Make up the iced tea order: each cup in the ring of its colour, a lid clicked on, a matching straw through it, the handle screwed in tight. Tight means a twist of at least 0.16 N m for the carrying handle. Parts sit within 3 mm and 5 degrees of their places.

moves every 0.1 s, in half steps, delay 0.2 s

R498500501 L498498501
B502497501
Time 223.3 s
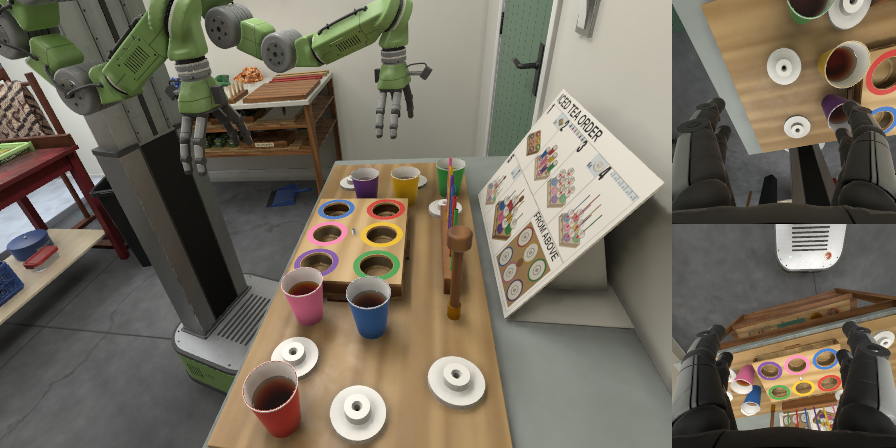C533 R430567431500600500543500590126t518426647i518574647m482574647r482426647e363532455 L528583489500600500457500410126t518574647i518426647m482426647r482574647e459536521

B507489502
B515478504
B522468506
B528459508
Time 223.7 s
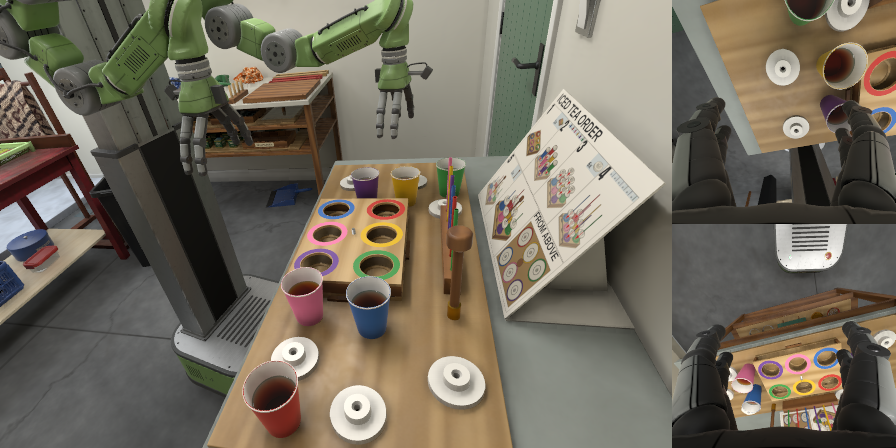C533 R431567429500600499542501591126t518426647i518574647m482574647r482426647e363532453 L528583488500600499458499409126t518574647i518426647m482426647r482574647e459536519

B532452509
R499500494 B536448510
B537446511
B536447511
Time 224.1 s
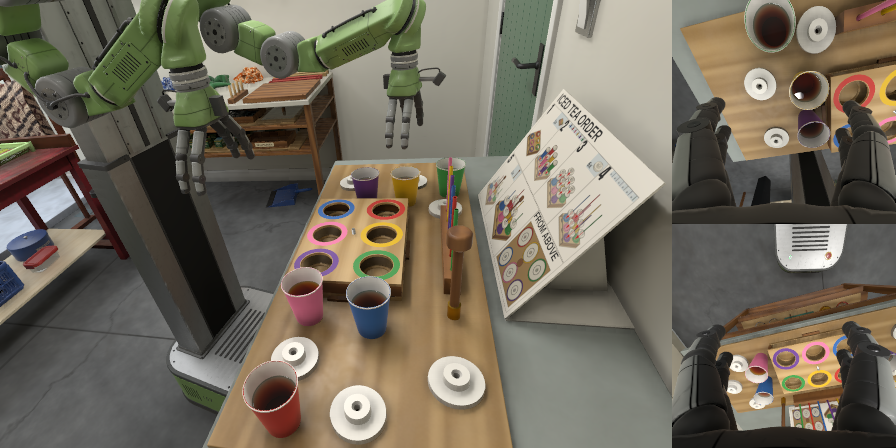C533 R436567407500600500540500592126t518426647i518574647m482574647r482426647e367532434 L532583469500600500460500408126t518574647i518426647m482426647r482574647e462536501

B534450510
R496498506 B531455509
B525463507
B519472505
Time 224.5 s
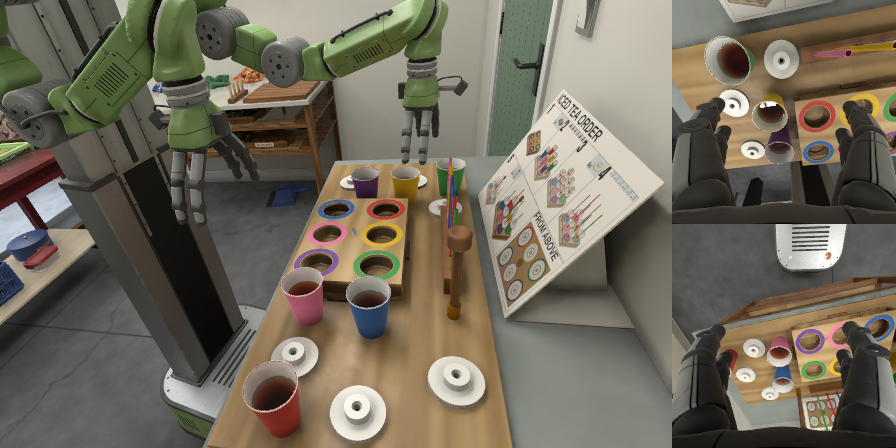C533 R444567383500600500537500593126t518426647i518574647m482574647r482426647e374532407 L538583447500600500463500407126t518574647i518426647m482426647r482574647e467536478

B512482503
hold
hold
R497500508500498500500 L496498511500504500500t500499500i500501500m500501500r500499500 B500500500
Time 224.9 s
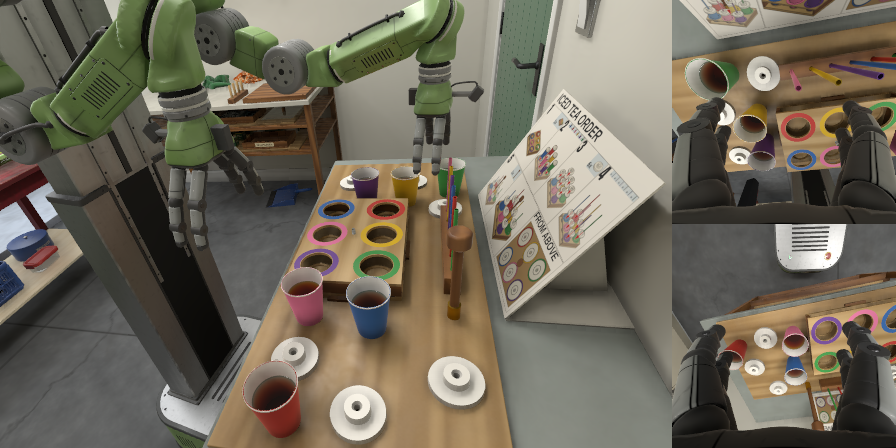C533 R447567371500600501536500593126t518426647i518574647m482574647r482426647e378532392 L541583437500600501464500407126t518574647i518426647m482426647r482574647e469536464

R500518504500490500500t500506500i500494500m500494500r500506500 L492498517500526500500t500494500i500506500m500506500r500494500
R504540494498476501500t500512500i500489500m500489500r500511500 L489500518500552500500t500488500i500512500m500512500r500488500
R510568489498450501500t500511500i500489500m500489500r500511500 L486502522500574500500t500489500i500511500m500511500r500489500
R516584493500428500500t500509499i500489499m500489499r500510499 L484502527500586500500t500491500i500511500m500511500r500489500
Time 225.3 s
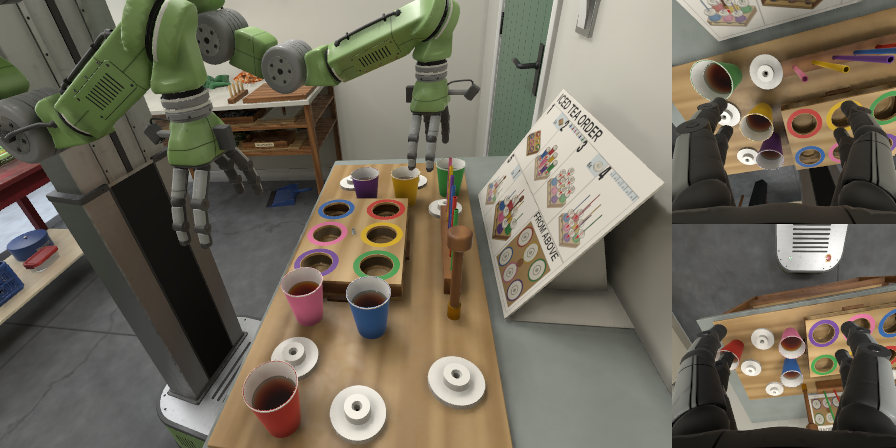C533 R447570373500600500531500595124t518430647i518570647m482570647r482430647e378533392 L540583440500600500452500412123t518570647i518430647m482430647r482570647e469536464

R524582496499416498500t500506500i500489500m500489500r500511500 L483502530500590500500t500494500i500511500m500511500r500489500
R536572497499412498500t500505500i500491500m500491500r500510500 L484504532500590500500t500495500i500509500m500509500r500491500
R550560495499412498500t500505500i500495500m500495500r500505500 L485504529500590500500t500495500i500504500m500504500r500496500
R564548491501416497500t500505500i500500499m500500499r500500499e527508492 L487504525500588500500t500497500e493522510
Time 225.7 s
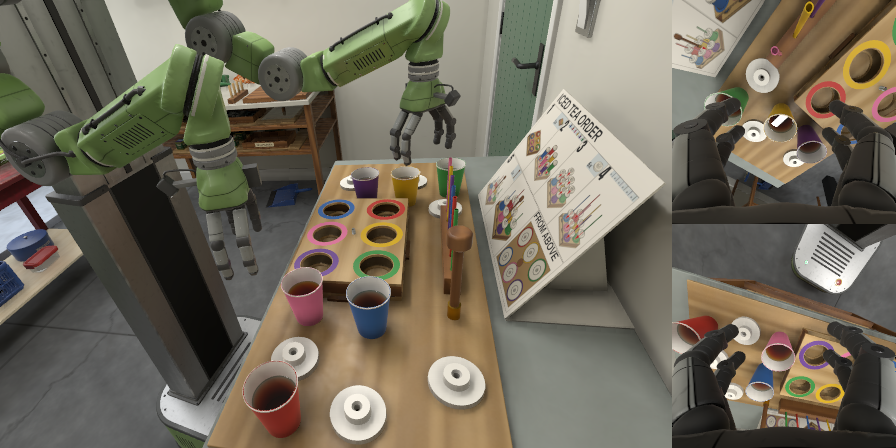C533 R452586370499600499479500598097t518442647i518555647m482555647r482445647e380542391 L537584445500600500410500456096t518558647i518445647m482445647r482555647e466540467

R573532487501424497500t500506501i500485500m500485500r500515500e562500483 L488508523501588502500t500494501i500516500m500516500r500484500e498514505
R573518487499436498500t500498500i500499500m500499500r500501500 L489508520501588502500t500501500i500502500m500502500r500498500
R556506488499458498500t500501500i500499500m500499500r500501500 L489508520500590500500t500499500i500501500m500501500r500499500
R531502495499478498500i500506500m500506500r500494500 L488510521500590500500t500499499i500493499m500493499r500507499
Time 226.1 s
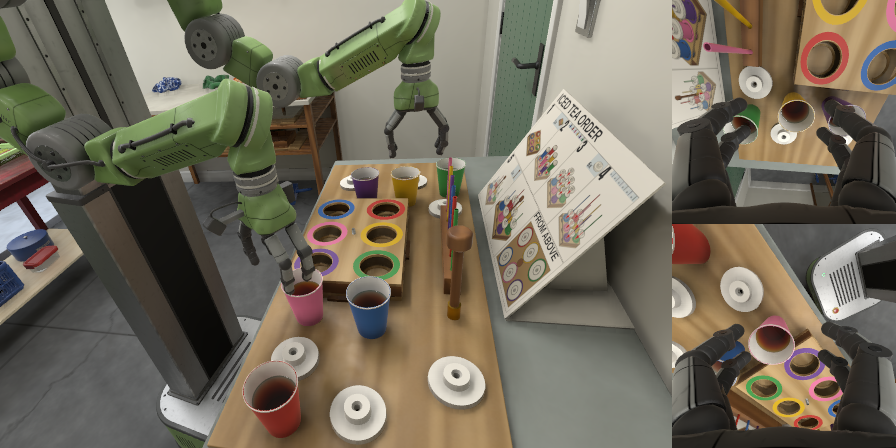C533 R466596369499600500429499570082t518449647i518546647m482546647r482454647e390544388 L534585451500600500402500520081t518552647i518454647m482454647r482546647e463544470

R511498500 L486510522500588500500
L486512522500588500500
L489516518500588500500i500499500m500499500r500501500
R499498498 L490520516502588499500
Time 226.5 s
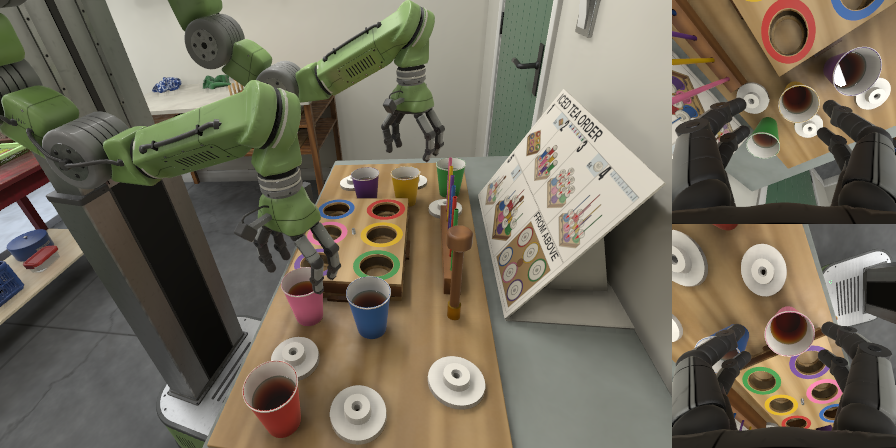C533 R472596368500600499419500559086t518449647i518550647m482551647r482450647e398543387 L532588455500600499434501575086t518551647i518449646m482449646r482551646e461547472

L493526514502586499500
L494530511500582500500
L494526507500566500500
L495522504500546500500
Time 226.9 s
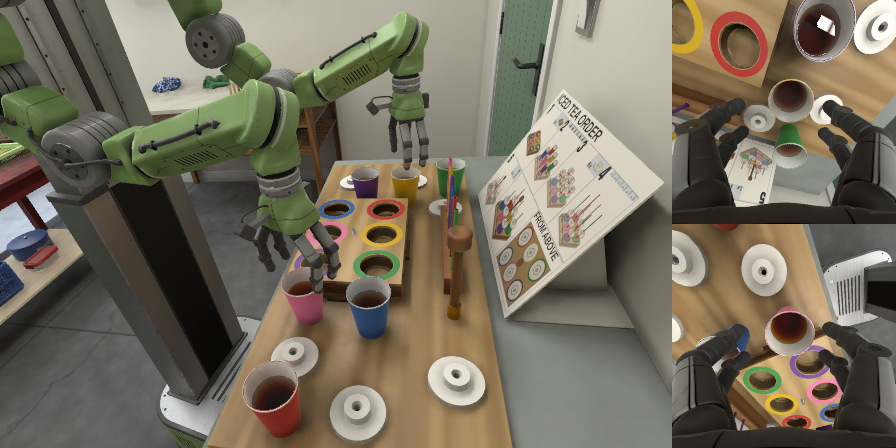C533 R472596367500600499419500559086t518449647i518551647m482551647r482449647e398543386 L531593458500600500492500600086t518551647i518449646m482449646r482551646e458551474

R496498502 L496512502499524498500
hold
L497498499500502500500
hold
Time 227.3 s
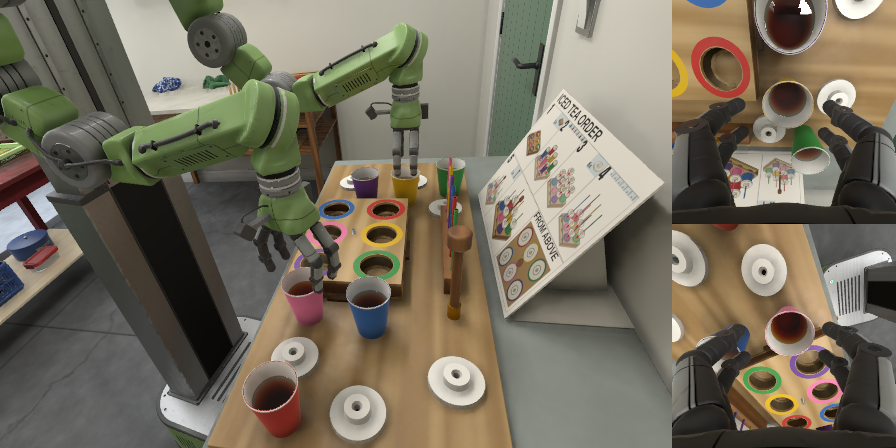C533 R472596368500600499419500559086t518449647i518551647m482551647r482449647e398543387 L530597459500600499521501598086t518551647i518449646m482449646r482551646e457553475

hold
L498498501
hold
hold
hold
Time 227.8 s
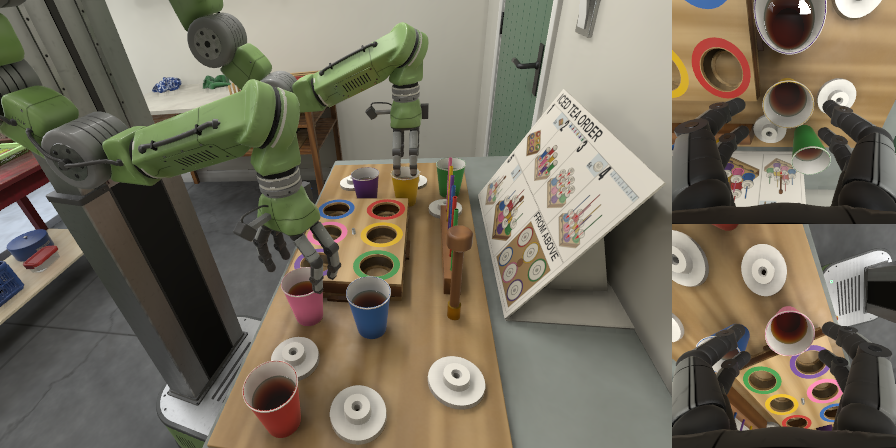C533 R472596368500600499419500559086t518449647i518551647m482551647r482449647e398543387 L530597459500600499521501598086t518551647i518449646m482449646r482551646e457553474

hold
hold
R496500500 L496496500
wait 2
R498498501
hold
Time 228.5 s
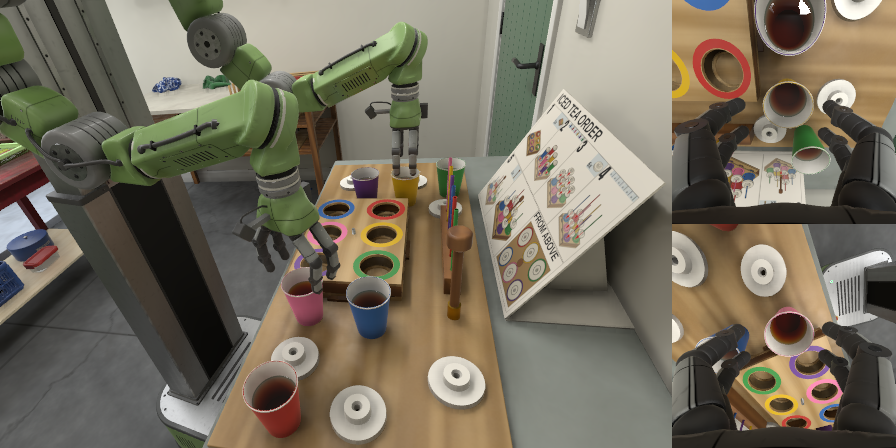C533 R472596367500600499419500559086t518449647i518551647m482551647r482449647e398543387 L530596459500600499521501598086t518551647i518449646m482449646r482551646e457553475

R498500501t500504500i500498500m500498500r500502500 L498502501t500497500i500503500m500503500r500497500
R496514506t500507500i500496500m500496500r500504500 L497514503502500499500t500495500i500505500m500505500r500495500
R496528511502498499500t500505500i500496500m500495500r500504500 L499528507i500505500m500505500r500495500
R496538511i500495500m500495500r500505500 L499538507i500505500m500505500r500495500
R496540511i500495500m500495500r500505500 L499540507i500505500m500505500r500495500
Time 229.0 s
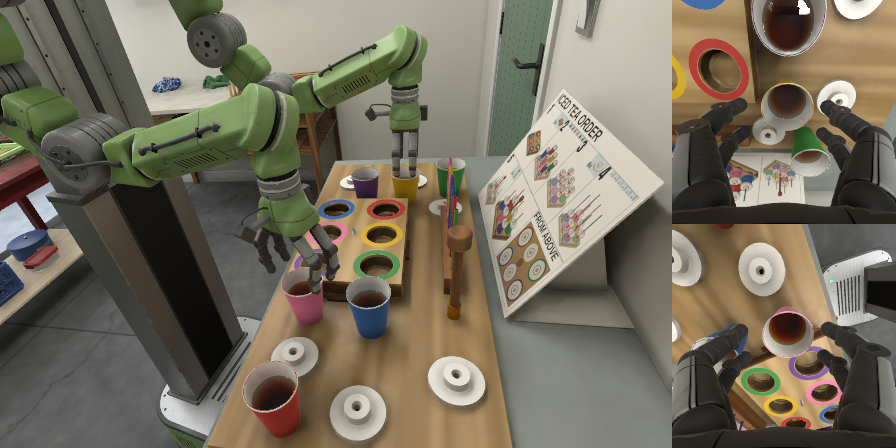C533 R472598368500600499419500559079t518454647i518549647m482548647r482452647e397544387 L530599459500600500521500598079t518547647i518452646m482452646r482548646e456553475

R496534506t500501500i500495500m500495500r500505500 L495534504t500499500i500505500m500505500r500495500
R496526502t500502500i500495500m500495500r500505500 L496524502t500498500i500505500m500505500r500495500
R498514501t500503500i500495500m500495500r500505500 L496514502t500496500i500505500m500505500r500495500
R498506501t500503500i500495500m500495500r500505500 L498506501t500495500i500505500m500505500r500495500
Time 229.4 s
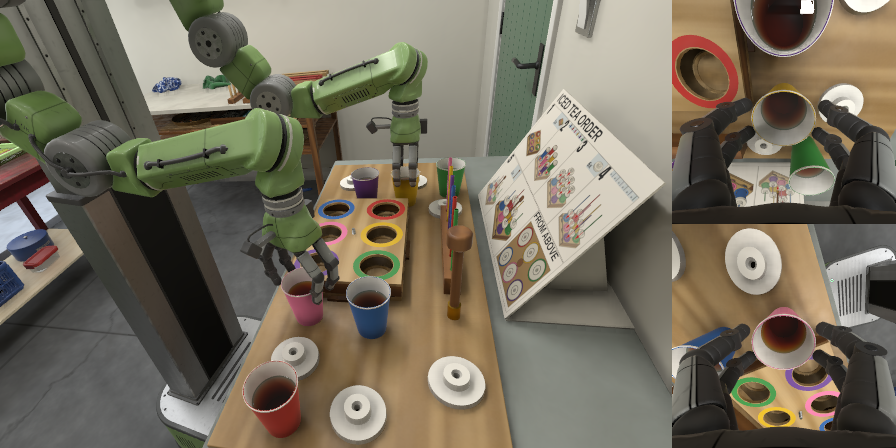C533 R472606370500600500419500559072t518455647i518543647m482543647r482457647e396547387 L530606460500600500521500598072t518546647i518457646m482457646r482543646e455555475

Rt500504500i500495500m500495500r500505500 Lt500495500i500505500m500505500r500495500
R497500499t500505500i500495500m500495500r500505500 L497500499t500495500i500505500m500505500r500495500
Rt500505500i500495500m500495500r500505500 Lt500495500i500505500m500505500r500495500
Rt500505500i500495500m500495500r500505500 Lt500495500i500499500m500505500r500495500
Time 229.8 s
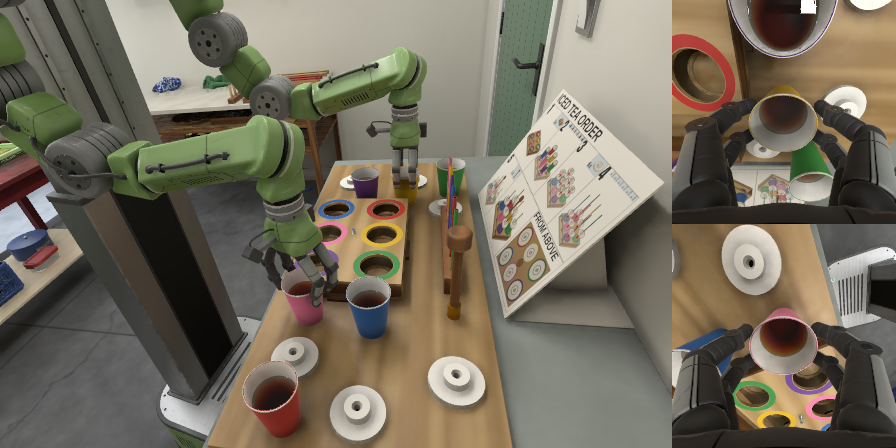C533 R472608370500600500419500559062t518459647i518537647m482537647r482463647e396547387 L530608461500600500521500598061t518540647i518463646m482463646r482537646e455555475

Rt500505500i500500499m500495500r500501500 Lt500495500i500499500m500505500r500501500
Rt500501500i500499500m500499500 Lt500499500i500502500m500502500r500498500
Rt500504499i500492499m500493499r500507499 Lt500496499i500509499m500508499r500492499
Rt500508498i500485497m500487497r500514497 Lt500492498i500515497m500514497r500485497
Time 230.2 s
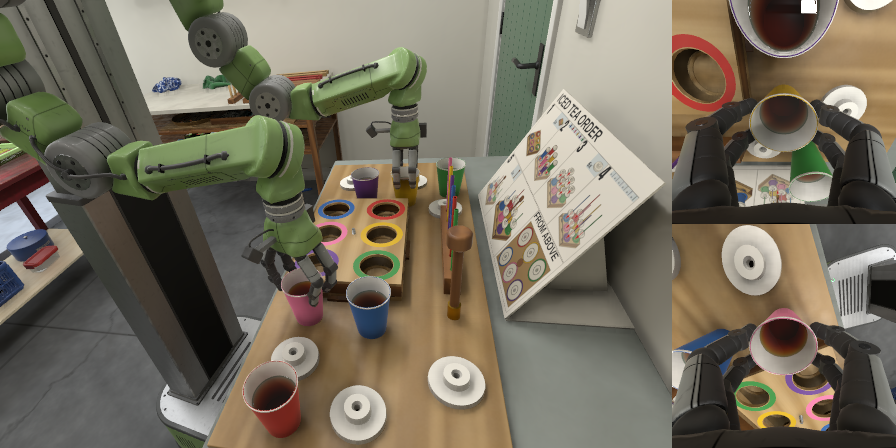C533 R472608370500600500419500559057t518464647i518536647m482534647r482465647e396547387 L530608460500600500521500598057t518535647i518463647m482466647r482535647e455555475

Rt500511497i500482496m500483496r500517496 L498496501t500489498i500516497m500517496r500483496
Rt500511498 L498484501
Ri500484497 L497468499m500515497r500485497
L495448494
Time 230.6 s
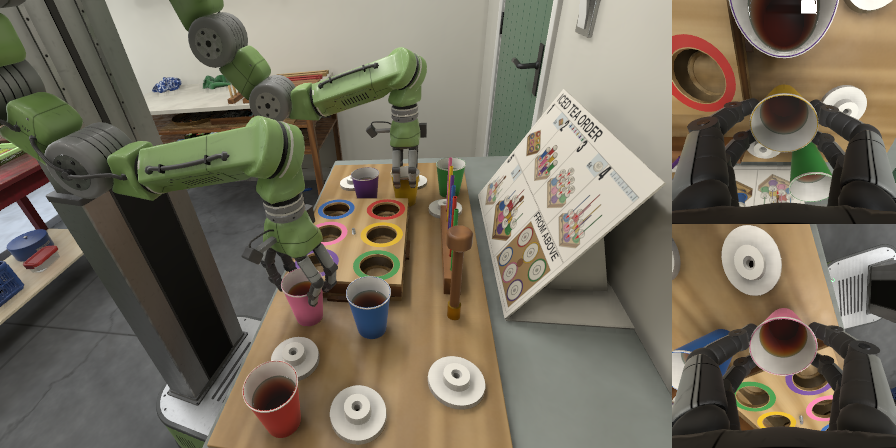C533 R472608370500600500419500559054t519465646i518534646m482532646r482466646e396547387 L530608461500600500521500598053t519535646i518465646m482468646r482533646e455555475

L491430484
L484430465
L478442446
L469462426
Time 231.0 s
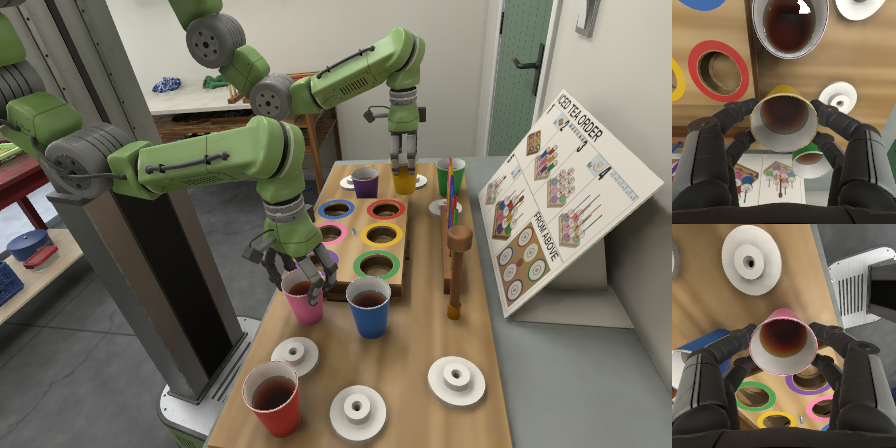C533 R472608370500600500419500559053t519465646i518534646m482532646r482467646e396547387 L529597458501600500521500598053t519534646i518465646m482468646r482533646e455554475

L461480410
L457492399
R498498501 L456496393
L456498393
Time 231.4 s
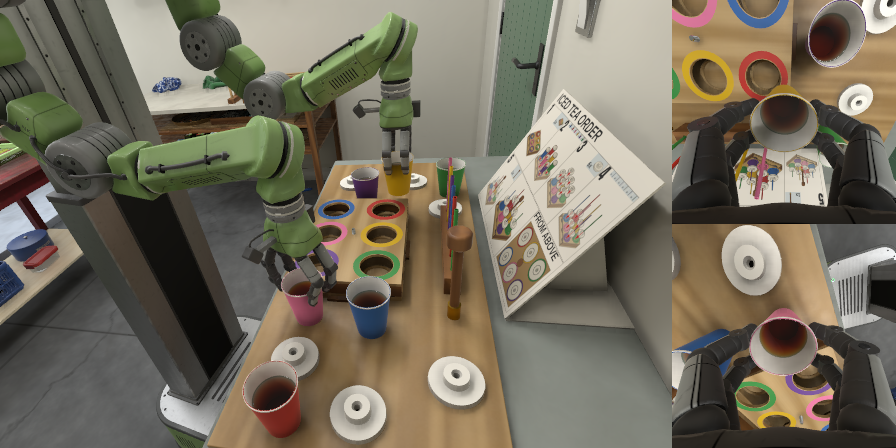C533 R472608370500600500419500559053t519465646i518534646m482532646r482467646e396547387 L522590442501600501521499598053t519534646i518465646m482468646r482533646e454552469

L457498399
L461498414e497498464
L470498433
L479498454
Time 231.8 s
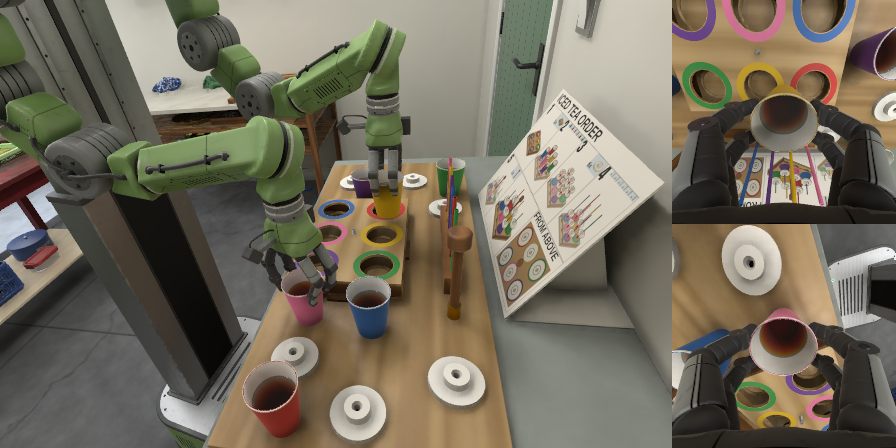C533 R472608370500600500419500559053t519465646i518534646m482532646r482467646e396547387 L514590420500600501521499598053t519534646i518465646m482468646r482533646e452550461

L488496473
L492496488
hold
L499498503
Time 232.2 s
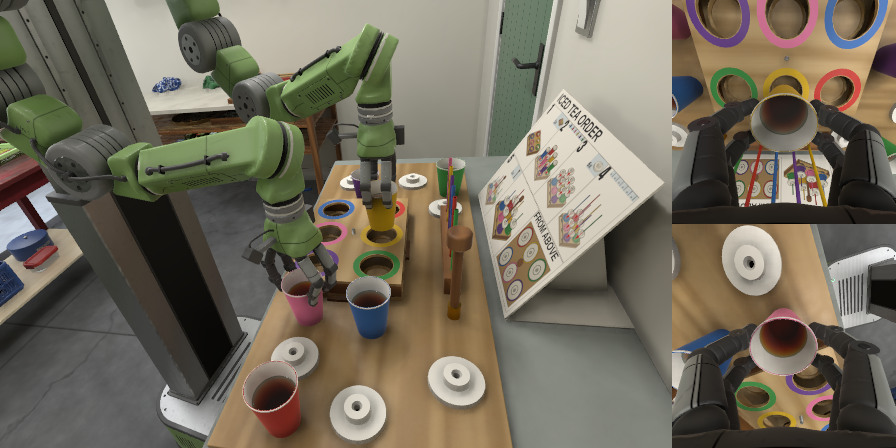C533 R472608370500600500419500559053t519465646i518534646m482532646r482467646e396548387 L510590411500600501521499598053t519534646i518465646m482468646r482533646e452549456

hold
hold
hold
L498498501500498500500
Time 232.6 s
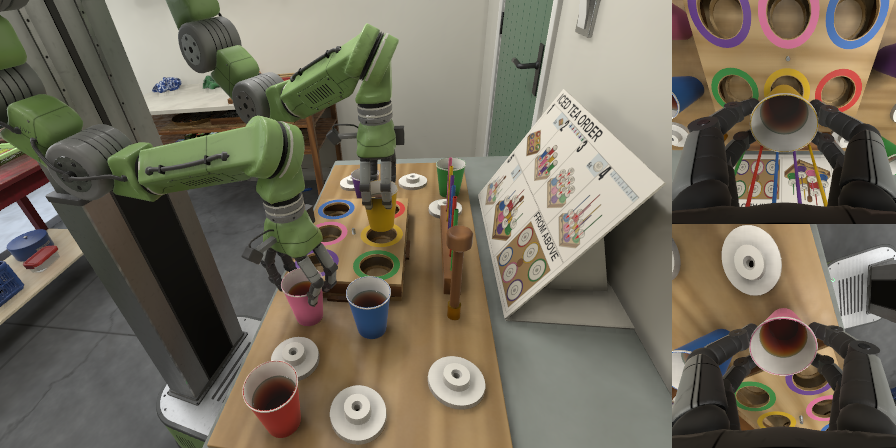C533 R472608370500600500419500559053t519465646i518534646m482532646r482467646e396548387 L510590411500600500521500598053t519534646i518465646m482468646r482533646e452549456

hold
hold
L497506503
L497518503
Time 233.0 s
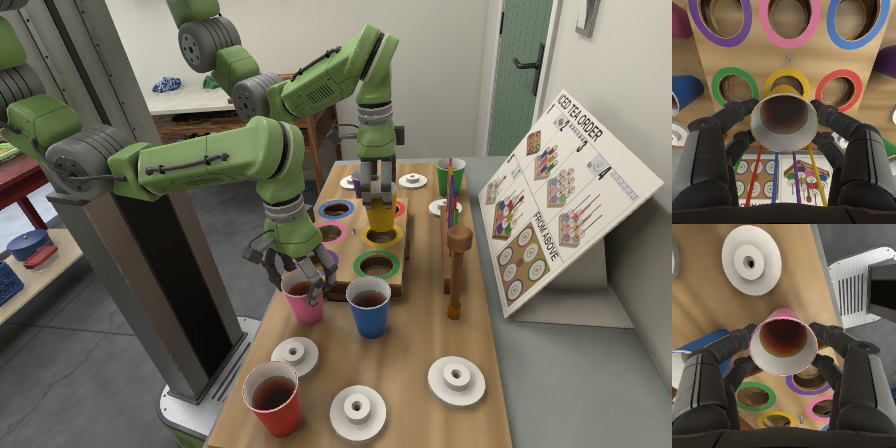C533 R472608370500600500419500559053t519465646i518534646m482532646r482467646e396548387 L510590411500600500520500598053t519534646i518465646m482468646r482533646e452549456

L498530505
L498536505
L498538505
L497536503
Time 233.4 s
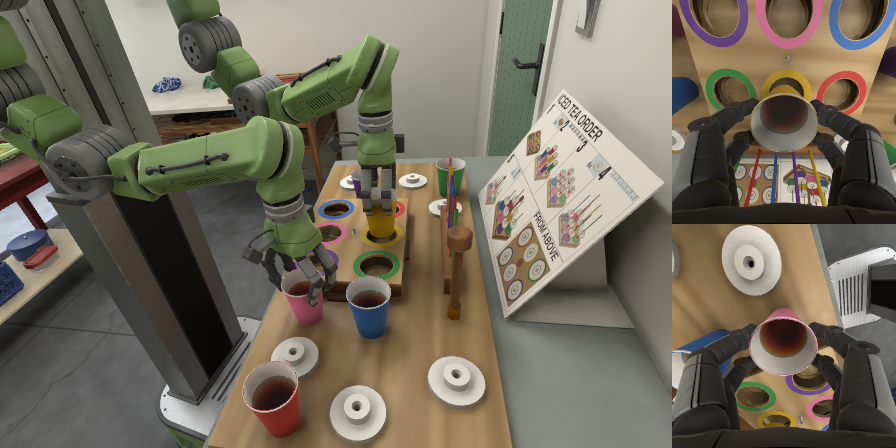C533 R472608370500600500419500559053t519465646i518534646m482532646r482467646e396548387 L510595411500600500520500598053t519534646i518465646m482468646r482533646e451551457

L498532501
L498526501
L498518501
L498512501
